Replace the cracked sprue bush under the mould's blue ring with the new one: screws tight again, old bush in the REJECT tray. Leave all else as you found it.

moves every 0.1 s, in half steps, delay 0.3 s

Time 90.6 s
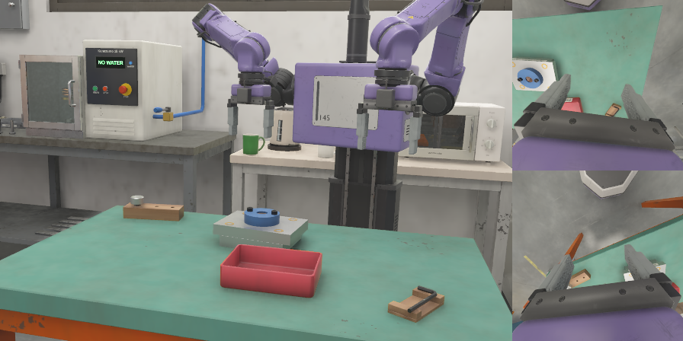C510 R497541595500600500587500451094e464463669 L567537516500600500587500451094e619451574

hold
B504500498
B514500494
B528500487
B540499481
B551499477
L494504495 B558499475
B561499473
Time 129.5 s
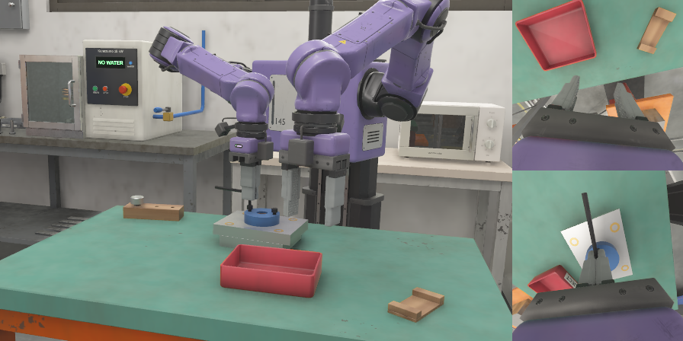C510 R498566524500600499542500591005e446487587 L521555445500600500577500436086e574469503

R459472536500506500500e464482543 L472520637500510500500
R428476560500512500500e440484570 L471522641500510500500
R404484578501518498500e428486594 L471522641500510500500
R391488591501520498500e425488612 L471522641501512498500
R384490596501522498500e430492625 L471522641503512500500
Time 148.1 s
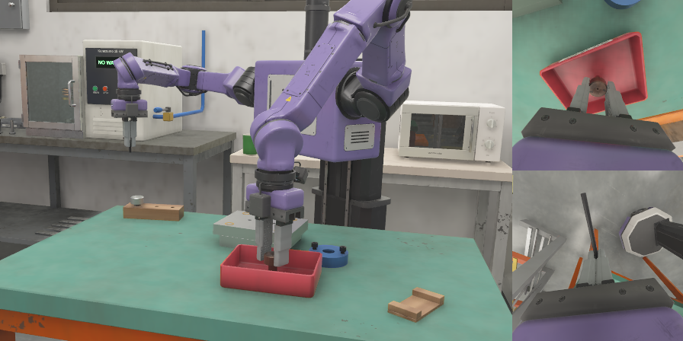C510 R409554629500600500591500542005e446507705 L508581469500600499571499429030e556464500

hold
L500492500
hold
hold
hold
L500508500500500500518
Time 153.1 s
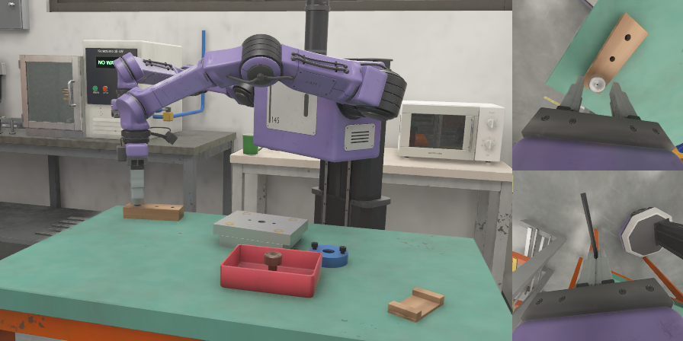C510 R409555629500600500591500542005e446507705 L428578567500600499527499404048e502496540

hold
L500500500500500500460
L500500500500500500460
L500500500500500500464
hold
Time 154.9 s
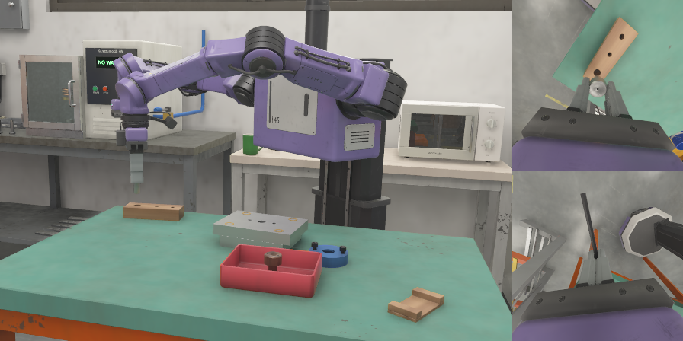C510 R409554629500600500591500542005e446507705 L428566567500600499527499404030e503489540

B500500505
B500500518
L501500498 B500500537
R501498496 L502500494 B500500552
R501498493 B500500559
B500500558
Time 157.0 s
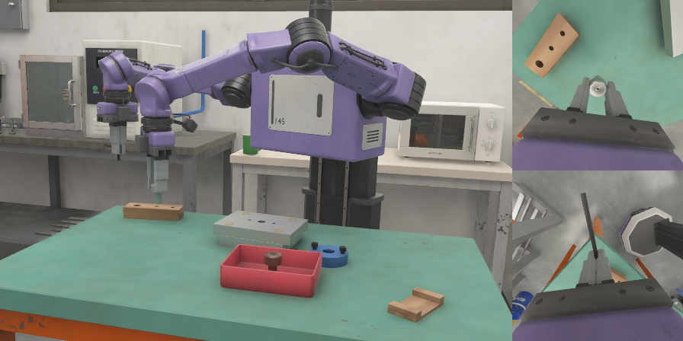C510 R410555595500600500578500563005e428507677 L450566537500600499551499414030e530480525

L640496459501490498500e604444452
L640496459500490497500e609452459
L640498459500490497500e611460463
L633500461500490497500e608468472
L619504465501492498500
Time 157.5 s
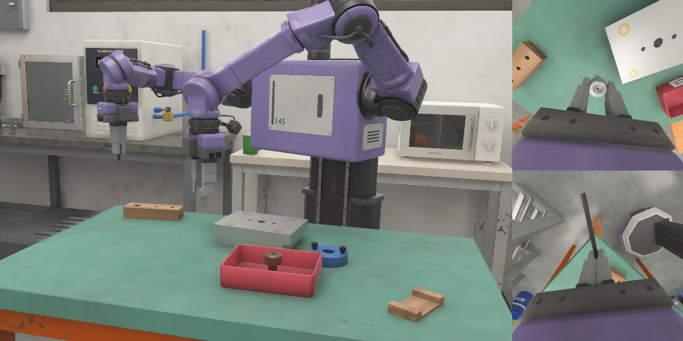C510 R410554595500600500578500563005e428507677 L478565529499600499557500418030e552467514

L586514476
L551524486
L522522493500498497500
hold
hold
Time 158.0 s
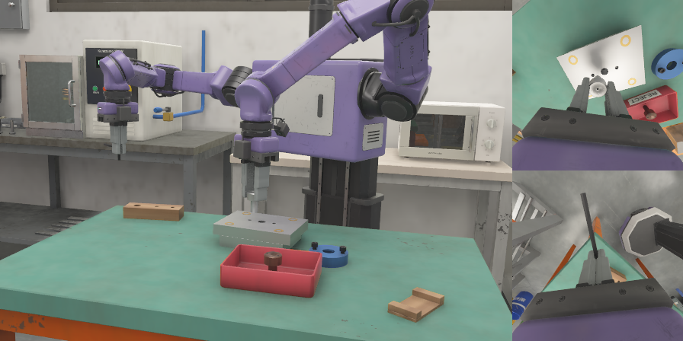C510 R410554595500600500578500563005e428507677 L503566522500600500562500421030e570463509

hold
hold
L500502500
L499506502
L499510502502500501500
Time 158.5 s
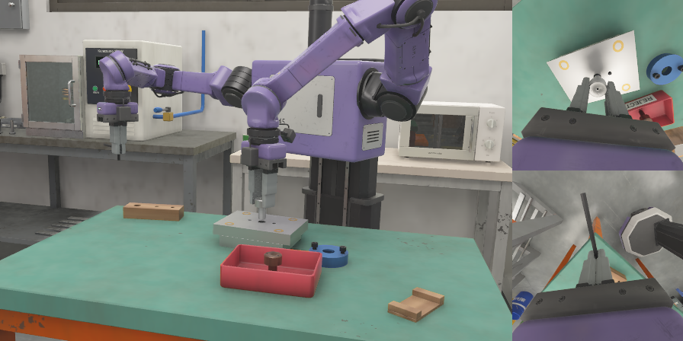C510 R410554595500600500578500563005e428507677 L504569522501600500563499422030e570463509

L502512501
L502512501
L502514501
L500514500
L500516500
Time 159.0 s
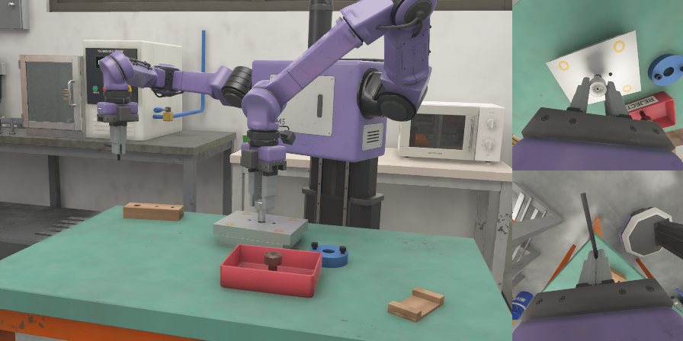C510 R410554595500600500578500563005e428507677 L504571522500600500563500422030e569464508

L500516500
L501518498
L501520498
L501522498e491512492
L503522500e491512492
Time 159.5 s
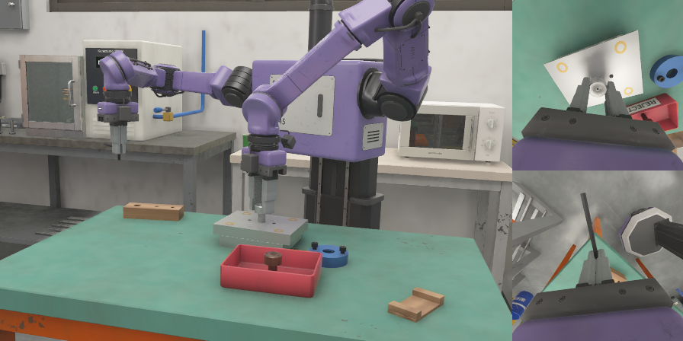C510 R410554595500600500578500563005e428507677 L504573522500600500563500422030e568464508

L502522501
L503522500
L501522498
L500520500
L500520500
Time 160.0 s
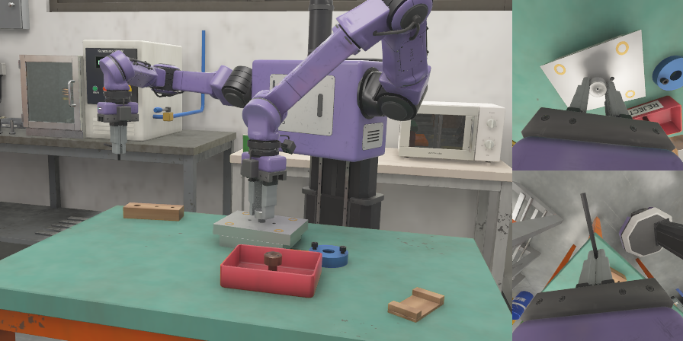C510 R410554595500600500578500563005e428506677 L504576522500600500562500422030e566466507

L501518498
hold
hold
L500500497
hold
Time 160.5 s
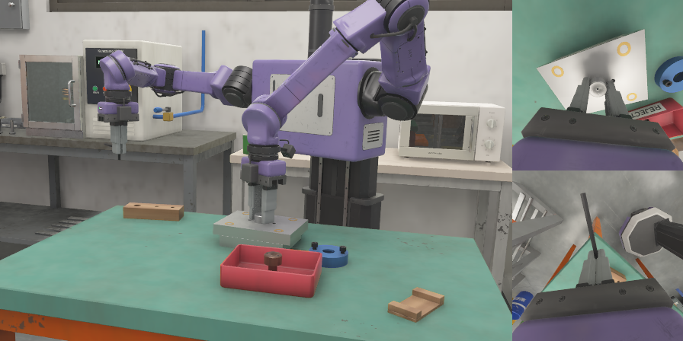C510 R410554595500600500578500563005e428506677 L504577522500600500563500422030e565467507

hold
hold
hold
hold
L500502500500500500517
hold
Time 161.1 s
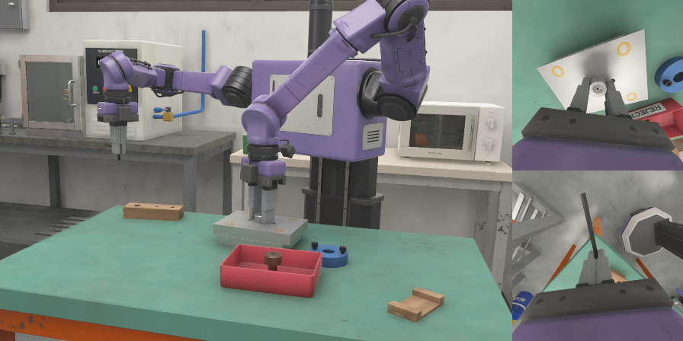C510 R410554595500600500578500563005e428507677 L504577522500600500562500422030e565467507

hold
L502500501
hold
hold
hold
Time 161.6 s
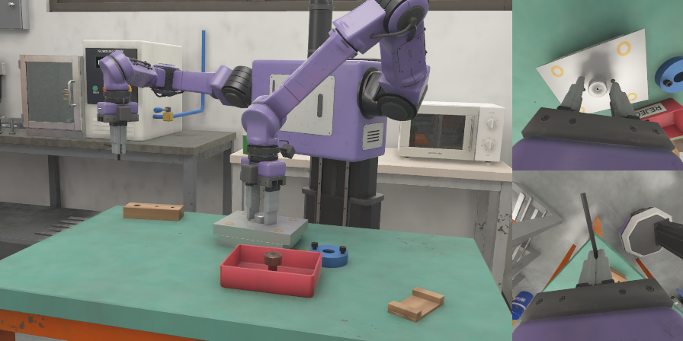C510 R410554595500600500578500563005e428506677 L504578522500600500562500422047e565467507

L501488498
L501472498
L515456489
L533450473
L563462448e593490487
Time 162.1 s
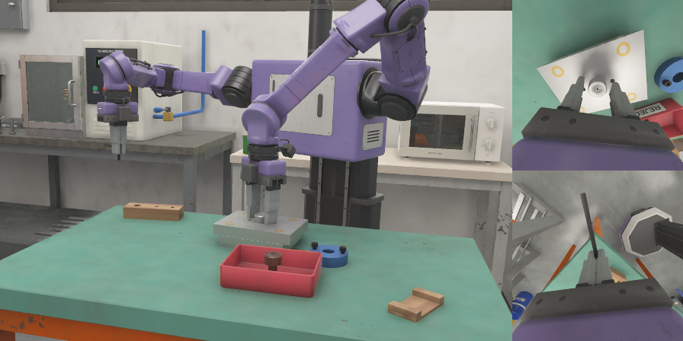C510 R410554595500600500578500563005e428506677 L504576522500600500562500422047e566466508

L586482427500500500540e610504479
L602500414500500500540e622518478
L609508409498500499531e628524483
L607518412e615534488
L600530420498500499500e602540492
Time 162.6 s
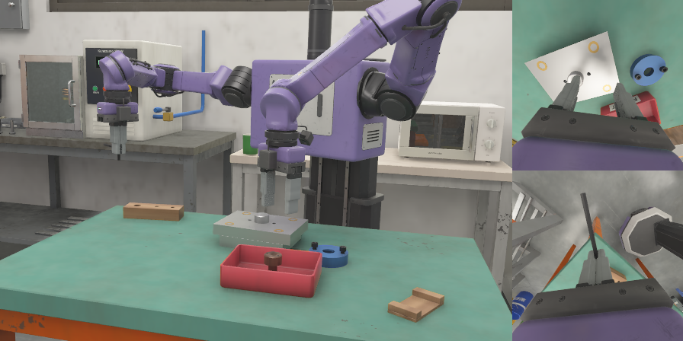C510 R410554595500600500578500563005e428506677 L518569511500600500563501422087e585464505

L575542440
L546548465
L519538484
L505522494
L501508498
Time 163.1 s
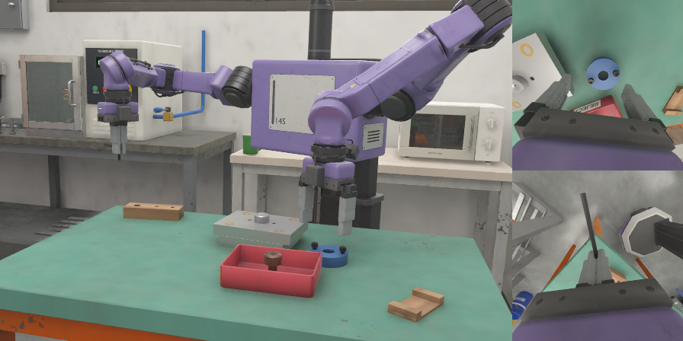C510 R410554595500600500578500563005e428507677 L536575496499600500562501422094e605472503

hold
hold
hold
L500510500
L500524500
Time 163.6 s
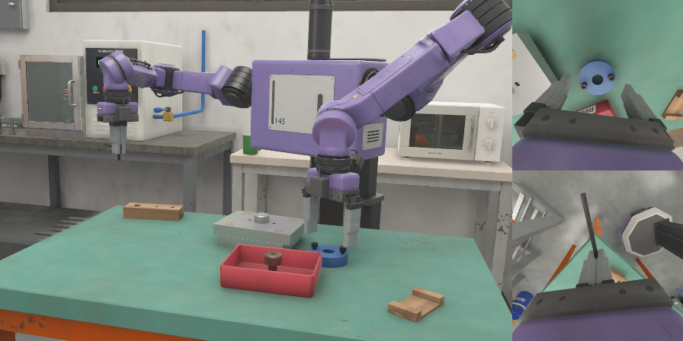C510 R410554595500600500578500563005e428507677 L537578495500600500563500422094e604473502

L500538500
L500546500e479520482
L500544500e480522483
L500538500
L500524500
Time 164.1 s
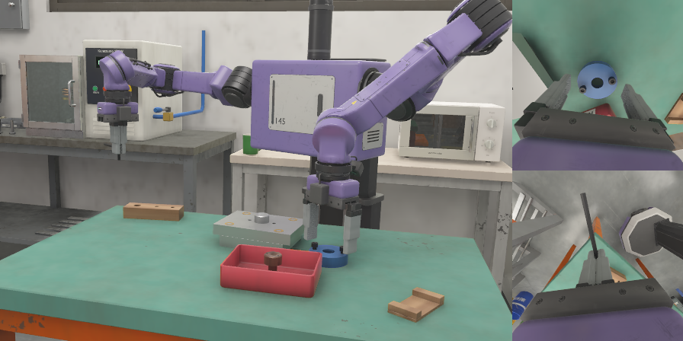C510 R410554595500600500578500563005e428506677 L537584495500600500563500422094e601474500

hold
hold
hold
L500500500500500500460
L500500500500500500460
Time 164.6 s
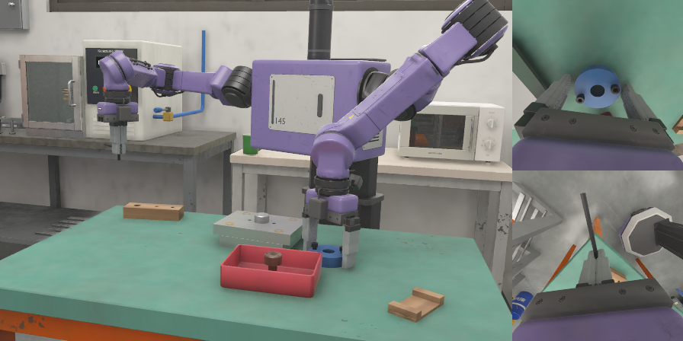C510 R410554595500600500578500563005e428506677 L537589495500600500563500422094e598477499

L500500500500500500460
L500500500500500500490
L500500500500500500490
L500500500500500500490
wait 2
L500484500
L500464500
L500434500e534476521
L496410505e539470528
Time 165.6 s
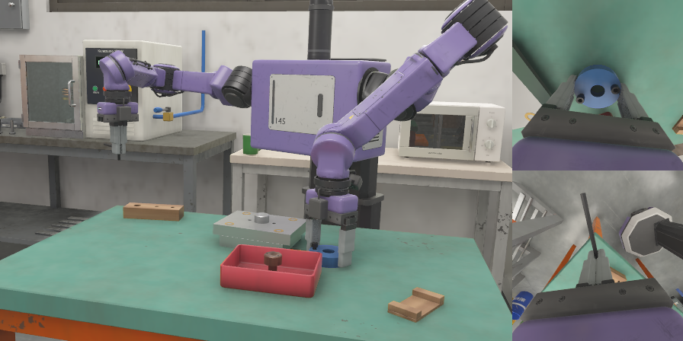C510 R410554595500600500578500563005e428507677 L537589495500600500563500422074e599477499

L482400518
L461408533
L432436555
L408464574e407462510
L393484588e383472508
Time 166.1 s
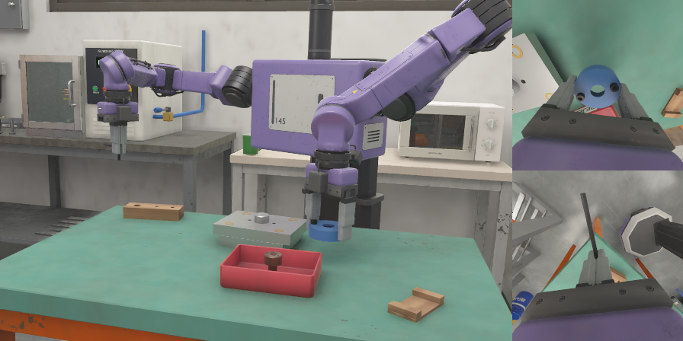C510 R410554595500600500578500563005e428506677 L534572497500600500563500422074e603470504

L391492594e377480511
L396494590
L407498581
L434508559
L460520534
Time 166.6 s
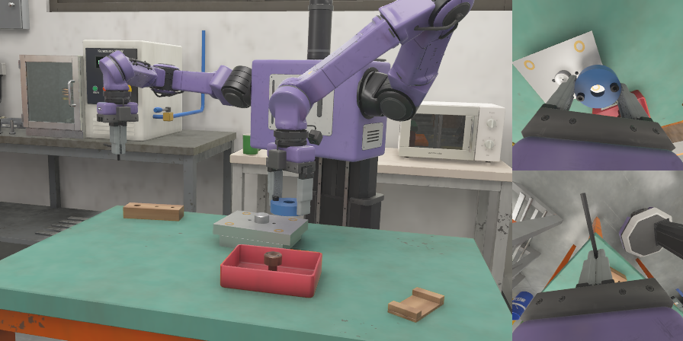C510 R410554595500600500578500563005e428506677 L513568514501600499563499422074e580463507

L484518515
hold
hold
hold
hold
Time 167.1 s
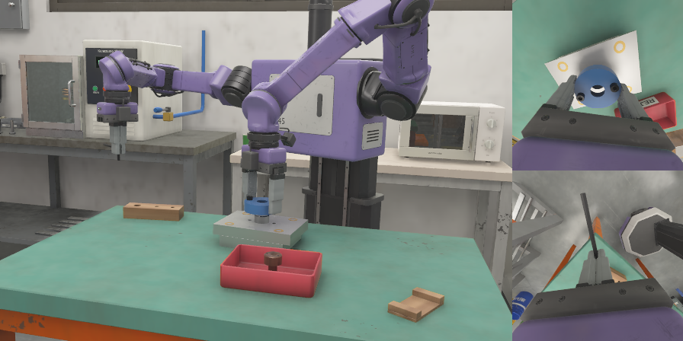C510 R410554595500600500578500563005e428506677 L504571522500600500563500422074e568463509

hold
L500496500
L500498500
L500502500
L500506500
L500508500e497510495
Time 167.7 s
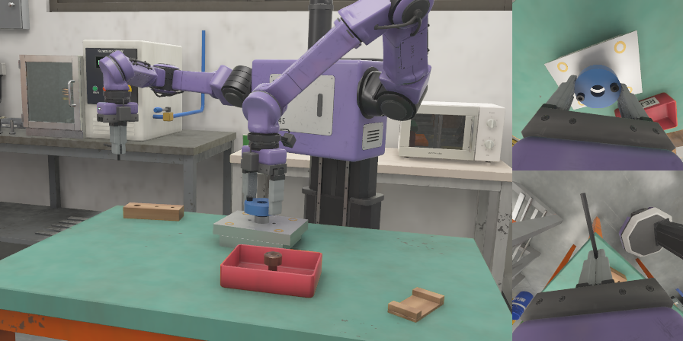C510 R410554595500600500578500563005e428506677 L504571522500600500563500422074e568463509

L500510500
L500510500
L500510500
L500510500
L500508500
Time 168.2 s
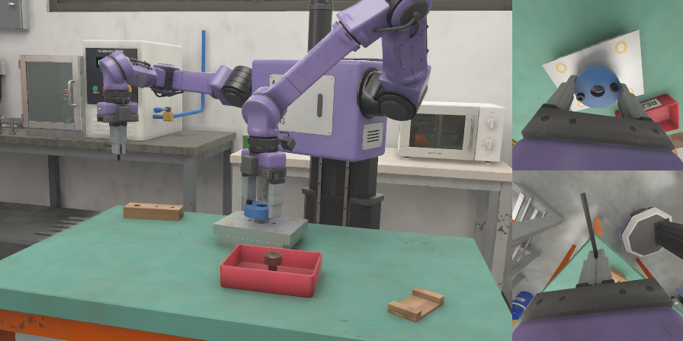C510 R410554595500600500578500563005e428506677 L504574522500600500562500422074e567465508

L500508500
L502508501
L502510501
L502508501
hold
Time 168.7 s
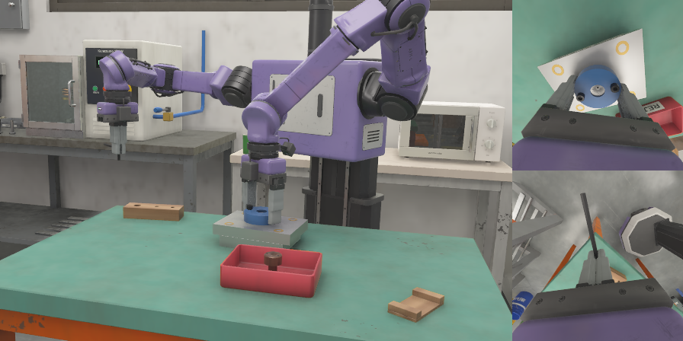C510 R410554595500600500578500563005e428506677 L504577522500600500563500422074e565466508

L500496500
hold
hold
hold
hold
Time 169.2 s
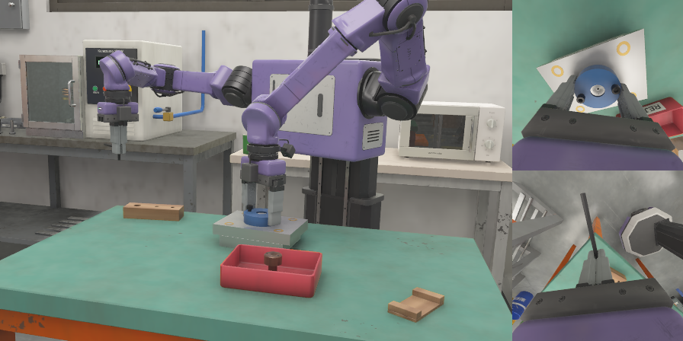C510 R410555595500600500578500563005e428507677 L504577522500600499563500422074e565466508

hold
R513500490500494500500 L502496501500500500516
R529500478500488500500 L502500501
R559502456500474500500
R584504435500464500500 L503500500
R603506420500456500500 L501484498
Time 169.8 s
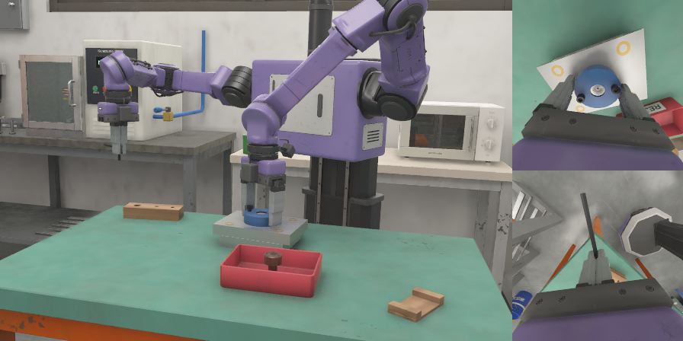C510 R412554594500600500576500565005e427506676 L504577522500600499562500422090e565465508

R614506413500452500500 L501464498
R618506411498450499500 L501438496
R619506413498450499500e481448387 L503422490e549478505
R618506411498450499500e488456379 L511428457500498500500
R619508410498448499500e495462370 L518446418501494498500
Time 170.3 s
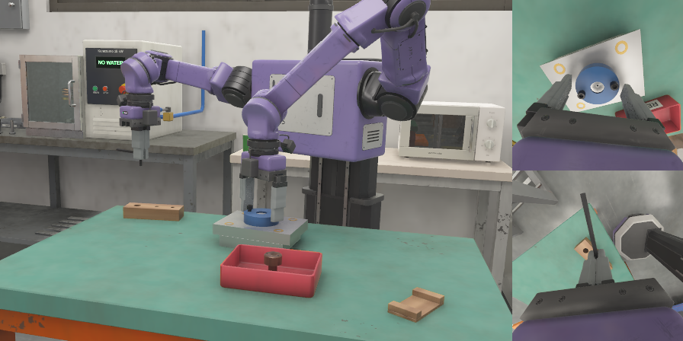C510 R433556578499600500553500585005e422494661 L504572521500600500563500422090e568463509

R619508407498448499500e505468365 L525466382501490498500
R619506407498448499500e516474361 L529478362501490498460
R619506407498450499500e526486359 L531484353500488500460
R619506410498450499500 L532486351500488500460
R619506410498450499500 L532486351500488500474
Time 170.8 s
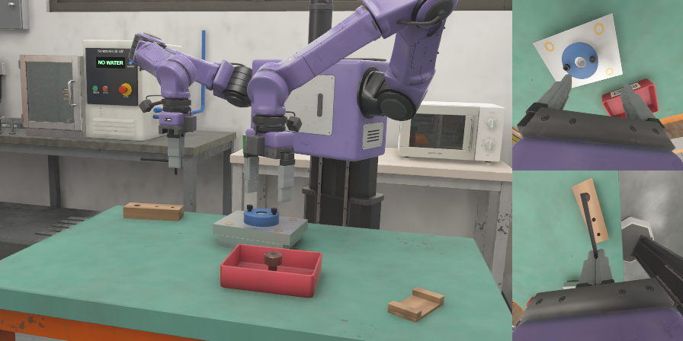C510 R458557559499600501518500598005e422485633 L508560504500600500566500425072e581464506

R619506410498450499500e554506370 L532486351498490499500
R620506408498450499500e563514375 L531486350498488499500
R618506409498448499500e571522380 L532486349498488499500
R618506409498448499500e579528386 L531486353500488500500
R616506410498450499500e583534397 L530486360497490500500
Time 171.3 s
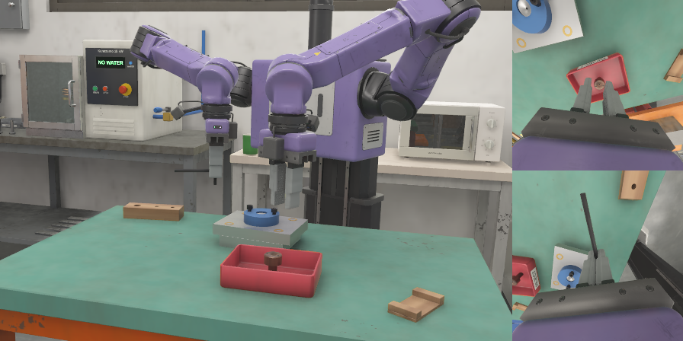C510 R483559540499600501481499598005e432484603 L515557472500600501572501431024e587471501

R607508418498454499500 L524488386497492500500
R591510430498462499500 L516492419497494500500
R562516453498474499500 L506494456
R535522475
R513518490498494499500
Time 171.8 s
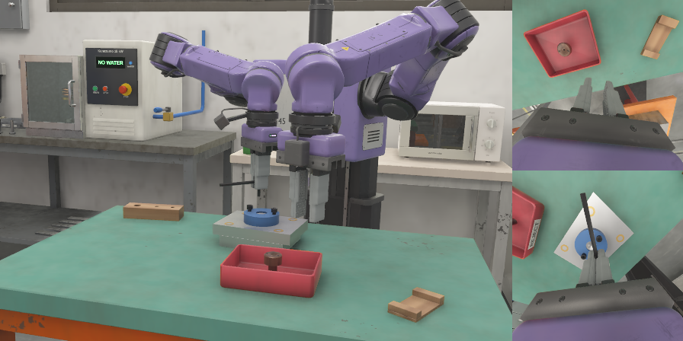C510 R507561522499600501448499585005e450491582 L521555445500600501577501436024e584478497

hold
hold
hold
hold
R499504502
